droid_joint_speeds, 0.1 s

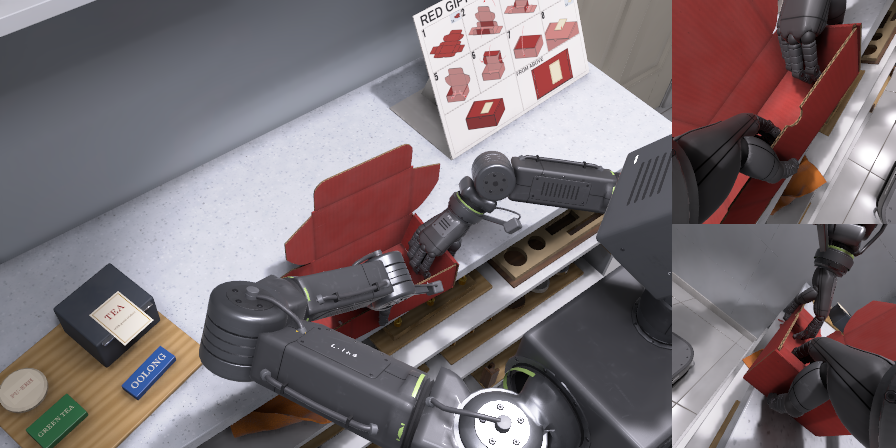R joints 38 39 -54 101 78 -63 -43, 446 -79 871, 0 5 -100, 8 100 5, 27, tips 13 21 104, 18 59 104, 4 62 104, -10 60 102, -23 63 92. L joints 91 31 -123 116 48 -55 83, 421 67 874, -23 8 -97, -91 34 24, 34, tips 17 -33 103, 17 -79 105, 3 -80 104, -10 -82 102, -23 -81 90. Torso joints 770. Base. Camera -92 536 2021, 49 -36 -79, -59 -81 1

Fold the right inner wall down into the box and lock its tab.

[-0.01, 0.02, 0.01, -0.02, 0.02, 0.01, -0.05, 1.00, 0.002, 0.032, -0.025, -0.004, -0.016, -0.005, 0.000, -0.021, -0.004, 0.000, -0.010, -0.004, 0.001, -0.015, 0.000, 0.00, 0.01, 0.00, 0.00, 0.00, 0.01, 0.00, 0.76, 0.000, 0.000, 0.000, 0.000, 0.000, 0.000, 0.000, 0.000, 0.000, 0.000, 0.000, 0.000, 0.000, 0.000, 0.000, 0.000, 0.000, 0.000, 0.00]
